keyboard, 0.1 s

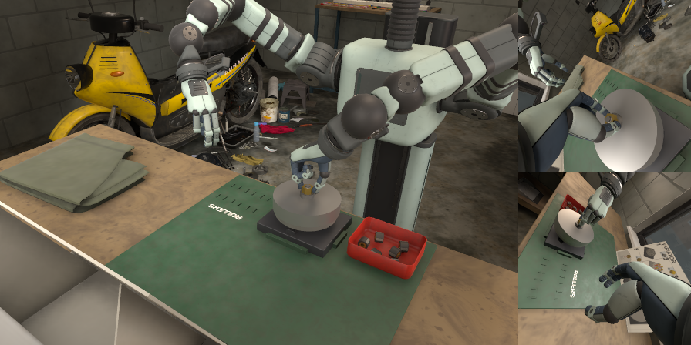R -106 360 788, -1 100 1, 35 1 -94, 45, tips 12 10 104, 20 68 105, 5 68 105, -8 34 55. L 99 415 679, -1 100 0, 76 1 -65, 7, tips 18 -27 104, 12 -56 106, 5 -38 53, -9 -36 47. Base. Camera 519, 0 49 87, 100 -1 0

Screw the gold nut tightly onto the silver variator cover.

L> r1 q2 z3 thumb -1 4 0 index 0 -3 0 ring 0 1 1
